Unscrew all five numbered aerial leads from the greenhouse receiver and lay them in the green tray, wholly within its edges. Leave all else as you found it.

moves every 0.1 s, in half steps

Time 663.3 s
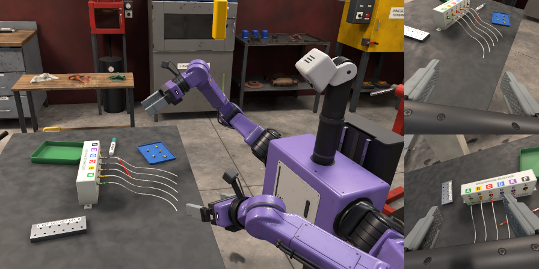C526 R455613531421552469472514595094e536643596 L508636433447542573583507556094e605624345

hold
B500500498
B500500493
B500500486
B500500479
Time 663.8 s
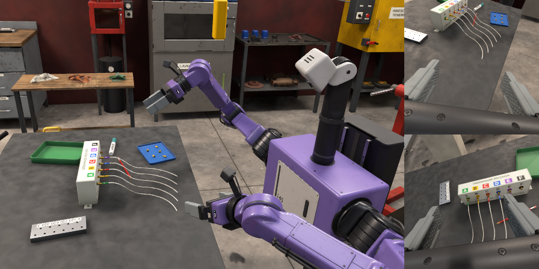C526 R457613535420552471474514596094e538643597 L506636435449542575584507553094e603624345

R500500503 B500500473
B500500467
B500500460
R501500501 L500500503 B500500454
B500500448
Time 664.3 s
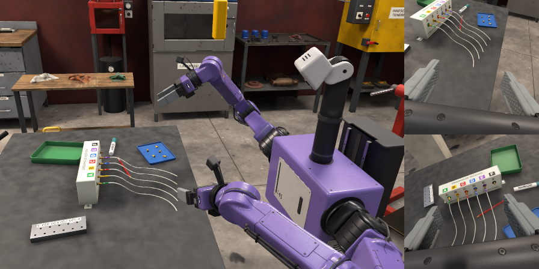C526 R466613555416552482488514598094e554643605 L501637450460542581591507541094e585624347

B500500443
B500500438
R501500501 B500500434
B500500429
B500500426
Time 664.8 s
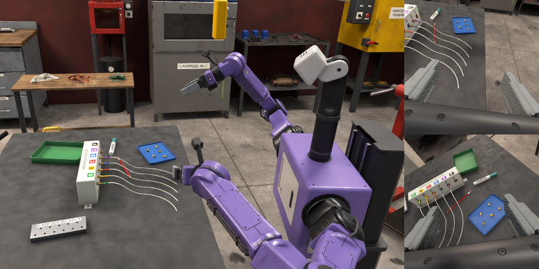C526 R489613587415552503512514598094e585643613 L497637476481542589598507518094e555624355

B500500422
B500500420
B500500417
B500500416
B500500414
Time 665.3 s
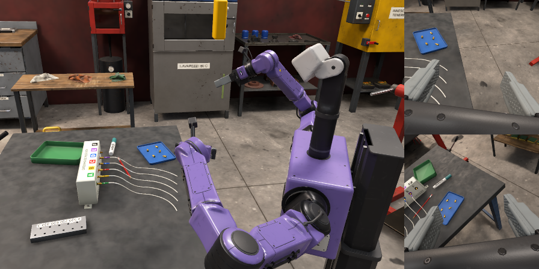C526 R527613616420552529541514590094e626643612 L501637508509542590599507487094e520624375

R503498500 B500500414
B500500413
B500500414
R500500500 B500500415
B500500416
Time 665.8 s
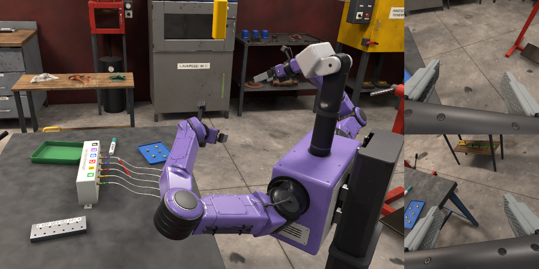C526 R574613634433552552567514572094e667643599 L516637539536542583590507457094e492624407

L500500500 B500500418
B500500421
B500500425
B500500428
B500500432
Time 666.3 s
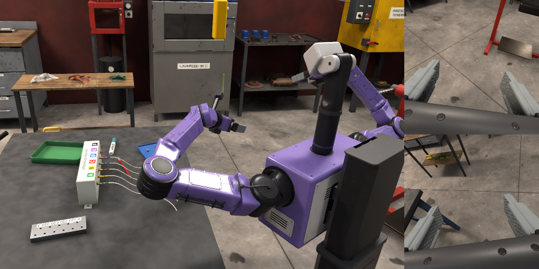C526 R619613636450552569585514551094e699643576 L536637561558542569574507433094e476624442

B500500436
B500500441
R497498500 B500500447
B500500453
R497500500 B500500458
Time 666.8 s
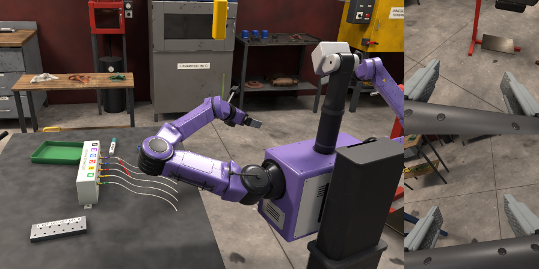C526 R648613630464552577593514534094e717643554 L553637572570542557560507421094e471624470

B500500464
L499498499 B500500471
B500500478
R497498500 B500500484
L497500500 B500500491
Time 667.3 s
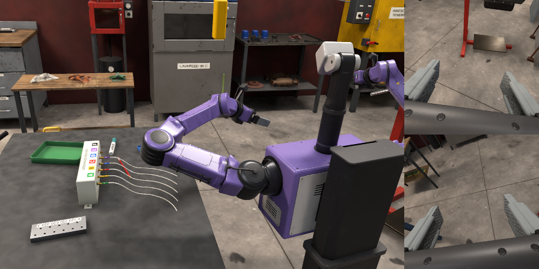C526 R663613625472552581596514524094e724643542 L563636577576542550552507415094e471624483

R497500500 B501500497
R497500500 B506500500
B514500500
B523500500
B531500500
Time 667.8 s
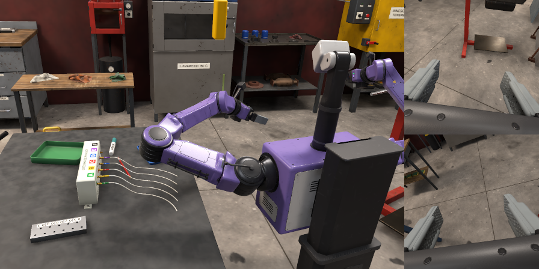C526 R661613631473552581596514523094e722643546 L561636584576542550552507415094e469624489

B538500501
B545500500
B552500500
L499502501 B558500500
B562500500
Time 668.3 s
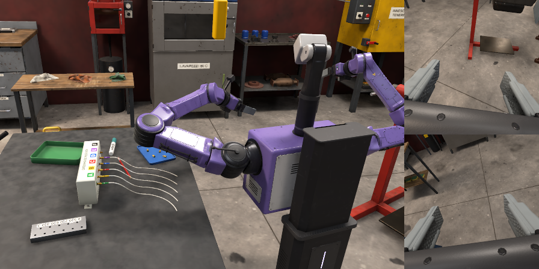C526 R652613657472552581596514524094e714643570 L551636609576542549552507415094e460624513

B566500500
B569500500
B571500500
B572500500
B572500500
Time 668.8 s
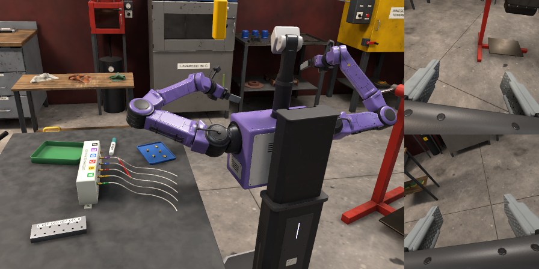C526 R639613692473552581596514524094e701643605 L539637644576542549552507415094e448624547

B571500499
B569500499
B566500500
B562500500
B557500500
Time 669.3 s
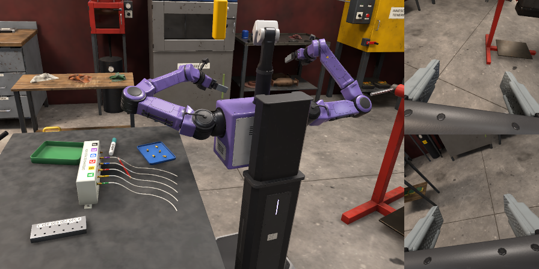C526 R627613725473552581596514523094e689643638 L526637678576542549551507414094e435624581

B552500500
B545500500
B538500500
B530500500
B522500500
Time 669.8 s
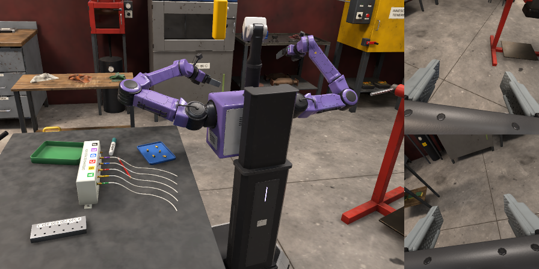C526 R620613744473552581596514523094e681643660 L520637696576542549551507414094e427624603

B514500500
hold
B501500509
B500500524
B500500541
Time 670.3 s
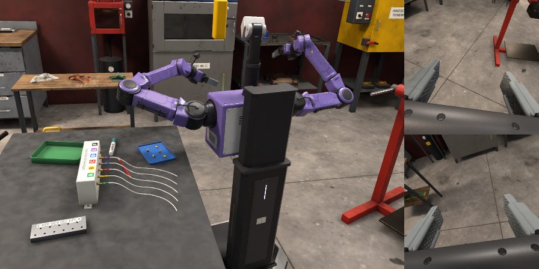C526 R613613749469552580595514528094e678643667 L515636697574542553555507417094e426624602

R494500503 B500500554
R493500502 L496500499 B500500564
B500500569
B499500569
B500500564
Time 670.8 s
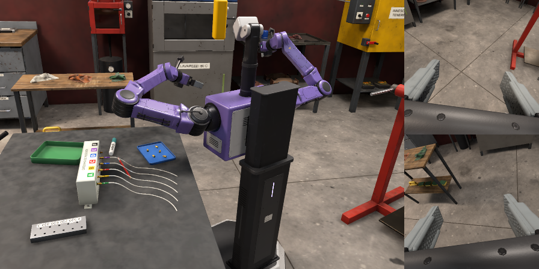C526 R575613758451552570586514549094e659642692 L492636684559542569573507432094e429624571

L500500500 B500500555
R501500501 B500500542
B500500526
R506500500
R506500500 L503500503 B500500502
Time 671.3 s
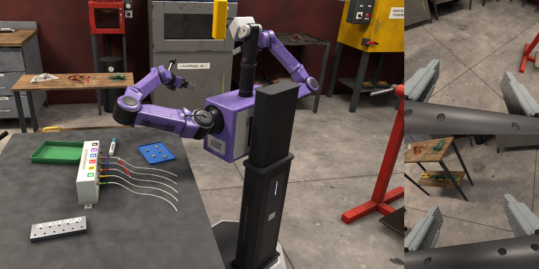C526 R558613759444552564580514559094e646642705 L483636676551542575580507441094e434624554

B500500501
B500500504
B500500506
B500500508
B500500510
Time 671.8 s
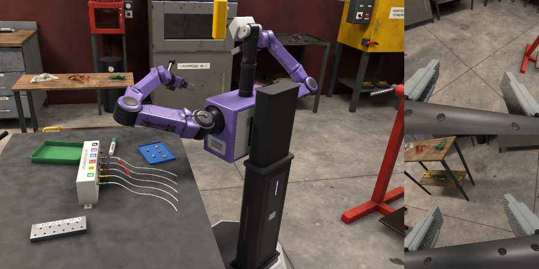C526 R555613758442552563579514560094e645643706 L482637675550542576581507442094e435624553

B500500511
B500500512
R500500500 B500500513
B500500515
B500500516
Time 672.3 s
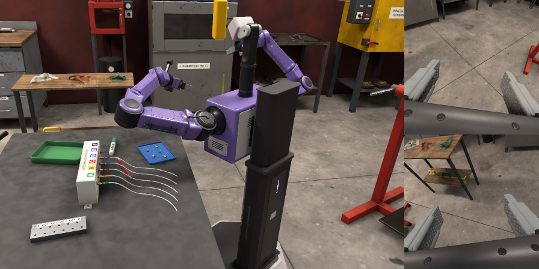C526 R547613758439552560576514564094e640643710 L479636671546542578584507447094e437624547

B500500516
B500500517
B500500518
B500500518
B500500517
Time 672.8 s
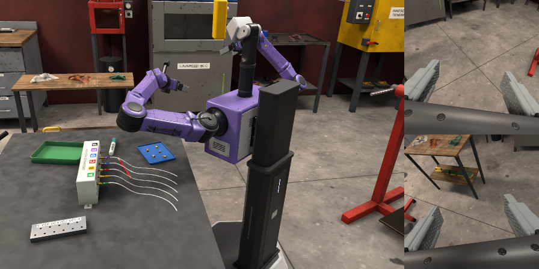C526 R537613757436552556571514569094e633643715 L474636666541542581587507452094e441624539

B500500518
B500500518
B500500517
B500500516
B500500516
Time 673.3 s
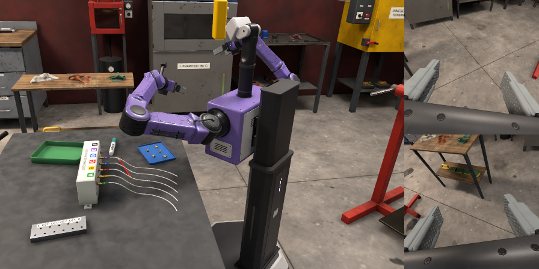C526 R528613756433552552567514573094e625643719 L471636661536542583590507457094e445624532

B500500516
B500500514
B500500513
B500500512
B500500511
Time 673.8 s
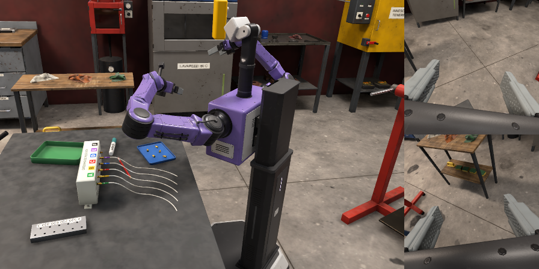C526 R519613754430552548563514576094e619643723 L468636655531542585592507462094e449624526

B500500509
B500500507
B500500505
B500500504
hold
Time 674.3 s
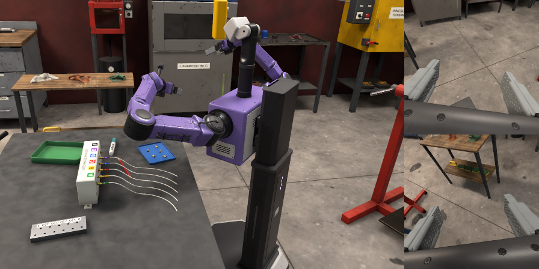C526 R516613753429552547561514578094e616643724 L467636654530542586593507464094e451624523

hold
B500500501
B500500503
B500500505
B500500506
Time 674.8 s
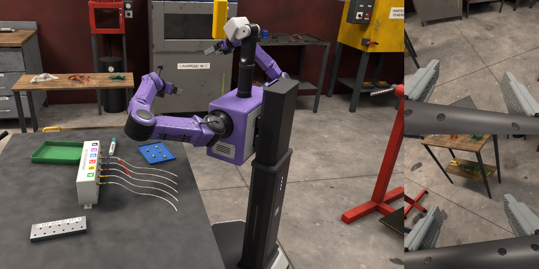C526 R515613752428552546561514578094e615643725 L466636652529542586594507465094e452624522

B500500507
B500500508
B500500508
B500500508
B500500508
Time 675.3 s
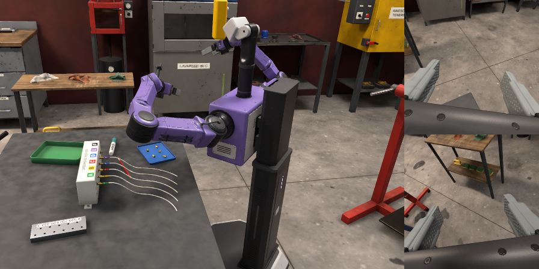C526 R511613751427552544559514580094e611643726 L465636650526542587594507468094e454624519

B500500507
B500500506
B500500505
hold
hold
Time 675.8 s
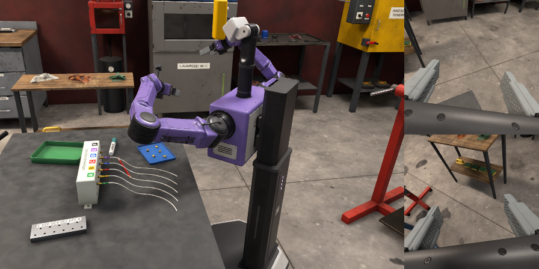C526 R508613750426552543557514581094e609643727 L464636648525542587595507470094e456624517

hold
hold
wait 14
R499538504506504500500
R496576510511506503500
R495604514516508504500
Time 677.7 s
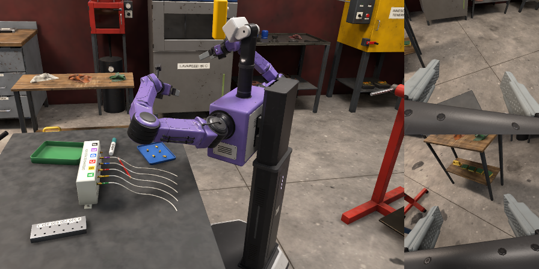C526 R507621751427550547559511580094e611646726 L464637648525542587595507470094e456624517

R495608514516508504500
R495606514517508502500
R493606513516508501500
R495606511516508501500
R495600511514508502500
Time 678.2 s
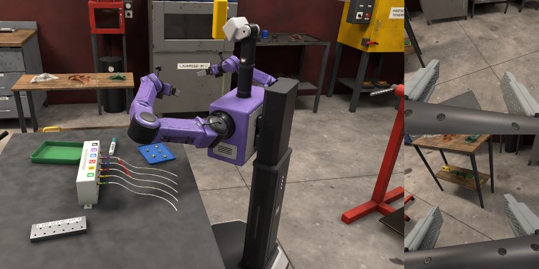C526 R506646755430542558564502577094e621656718 L464636648525542587595507470094e456624517

R499568507511506503500
R500532503
R500508500
hold
R500500500
hold
B500500504
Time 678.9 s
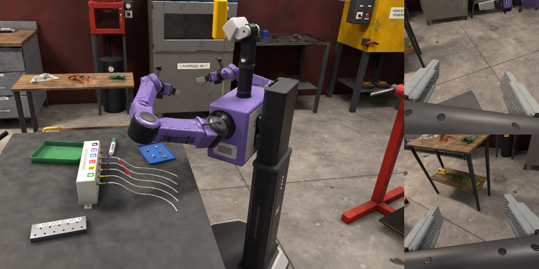C526 R506652755430539560566500576094e623658715 L464637648525542587595507470094e456624517

B500500511
B500500520
R499500499 B500500529
B500500537
R497500497 L500500497 B500500544
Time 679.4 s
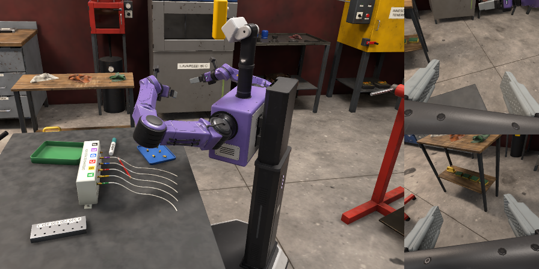C526 R493652750426539554559500581094e613658720 L460637640517542589597507478094e463624509

B500500550
B500500556
L499500499 B500500563
B500500568
R499500499 B500500573
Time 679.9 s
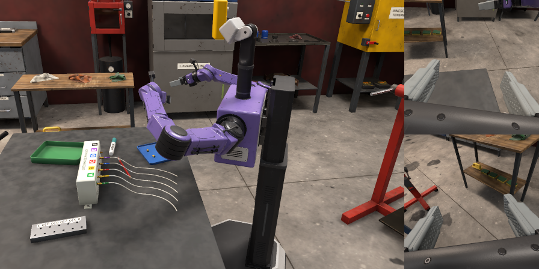C526 R462652732416539537540500592094e586658729 L454637618498542591600507499094e485624490

B500500576
B500500580
L501500499 B500500582
B500500584
B500500584
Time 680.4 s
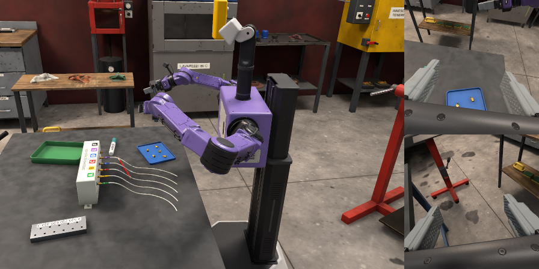C526 R428652698409539511512500599094e547658731 L454637586471542586596507528094e521624473

R500498500 B500500584
B500500584
B500500582
B500500579
B500500576
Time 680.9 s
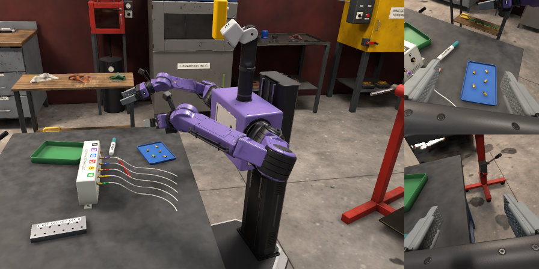C526 R405652653410539483481500598094e508657721 L463637554447542573583507556094e562624468

B500500572
B500500567
B500500561
R501500501 B500500555
B500500548
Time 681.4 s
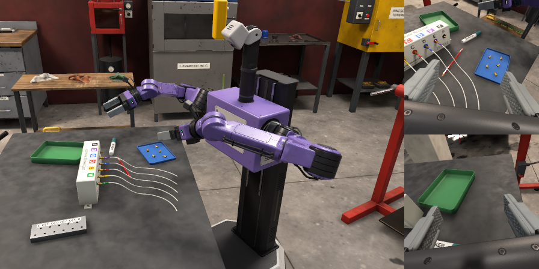C526 R397652615416539461458500591094e481657706 L477637533431542558567507574094e594624472

L499498501 B500500541
R500500503 B500500534
L499500501 B500500526
B500500517
R500500503 L499500501 B500500509
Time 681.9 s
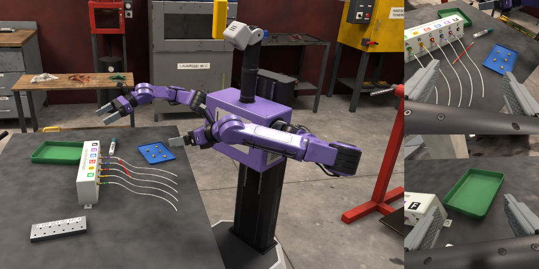C526 R396652596421539452448500585094e470658696 L486637524424542550558507581094e608624477

L499500501
hold
hold
hold
R505478463503514494500 L530500471498488493500
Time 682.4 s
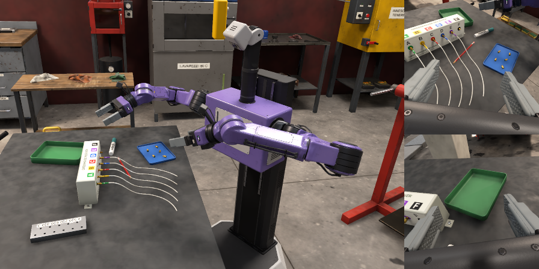C526 R396652595422539452448500585094e469658695 L486637523424542549557507582094e609624477

R511458428505528489500 L559500443498476487500
R517442398507538484500 L583498421498466482500
R522442389507538484500 L588500415499466480500
R524450385505532486500 L587498417498466479500
R523460382504526490500 L584498420498464479500
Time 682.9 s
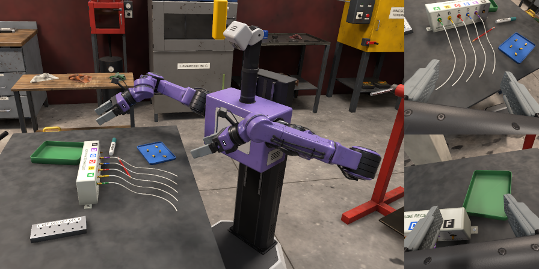C526 R399642575417549473469500595094e443634672 L502636508421552531538502592094e626631483

R525472378504518493500 L585498421498464479500
R525480375503512494500 L587500420497464480500
R527488372 L590500417497464480500
R526492371500502497500 L586498424497466480500
R526494371 L558498447500478486500
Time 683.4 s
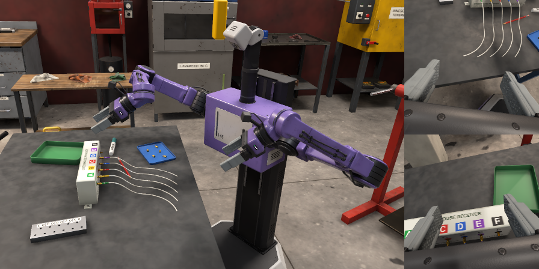C526 R405637544418554483479500598094e437617639 L524636489424565507509500600094e637642489

R523494379 L529500475500490492500
R516496416500500500500
L499500499
hold
R499500504
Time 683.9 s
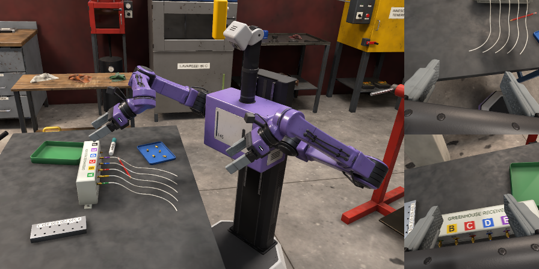C526 R408636530418554483480500598094e439613622 L525636487426567505507500600094e638643490

hold
R503504491497498497477 L501500499
R516520463486498495500e494524478
R531538433473498491460
R541554410464498488477
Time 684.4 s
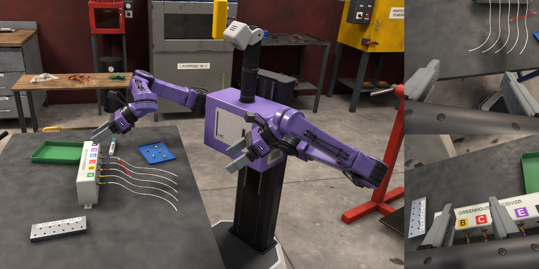C526 R411641523420555477479511597048e438617619 L525636487426567505507500600094e638643490

R543558405461498486480
R541558415460498487500 L500500500
R536558432459498488494
R528556455457500493500
R521558478456502494500
